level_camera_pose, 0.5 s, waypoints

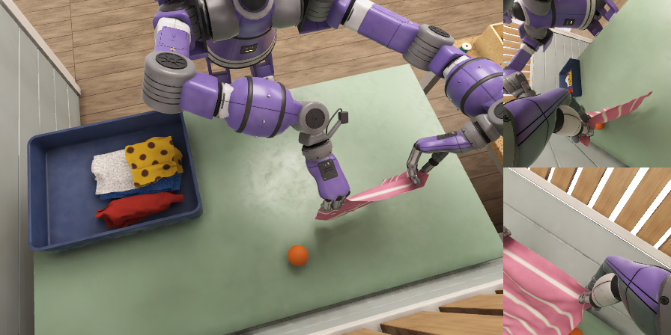R 201 767 219, 17 96 -24, 30 -28 -91, 0, tips 19 46 124, 16 55 126, 5 41 122, -13 47 122. L 411 767 280, -20 74 -64, 87 -17 -46, 0, tips 16 -47 125, 22 -56 127, 3 -47 126, -13 -47 122. Base. Camera 1040, 1 93 37, 100 -1 0
R550692305517596476530472409000t500500500i500500500m500500500r500500500 L603692320480574436587483454000t500500500i500500500m500500500r500500500 B500500500

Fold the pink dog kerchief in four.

R548698312518595475532470410000t498524489i503482493m500498499 L602699326481574436588484455000t503474488i497518493m502508496
